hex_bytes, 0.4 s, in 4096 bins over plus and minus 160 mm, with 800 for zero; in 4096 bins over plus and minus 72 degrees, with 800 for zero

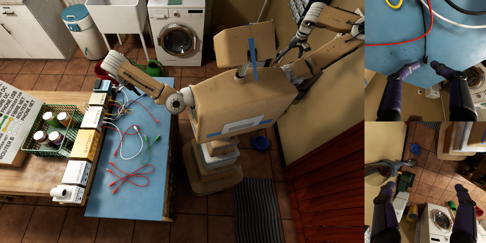R 593 811 850, 0 100 0, -97 0 -24, 126, tips 0 -74 146, 0 74 147. L -332 1001 774, 23 95 19, -63 0 77, 21, tips 0 19 146, 0 -19 147. Base. Camera 1077, -3 88 48, 100 3 0

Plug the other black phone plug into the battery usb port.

8008008008008008000008008008008008008007D28038BD803800807D3E800800800800800800800800800
